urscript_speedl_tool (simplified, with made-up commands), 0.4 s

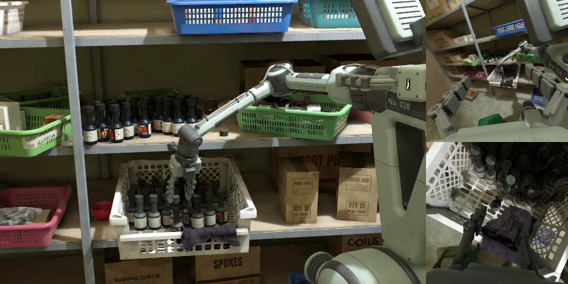R -116 632 1613, -18 89 41, 92 0 39, 48. L 269 156 961, -48 7 88, 88 0 48, 116. Camera 808, 0 27 96, 100 2 0

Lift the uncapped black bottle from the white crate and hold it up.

right: speedl(in_tool([0.002, 0.001, 0.049, 0.00, 0.00, 0.00]), a=5)
right: rq_move(156)
left: speedl(in_tool([-0.029, -0.010, 0.044, -0.04, -0.12, -0.10]), a=5)
left: rq_move(88)
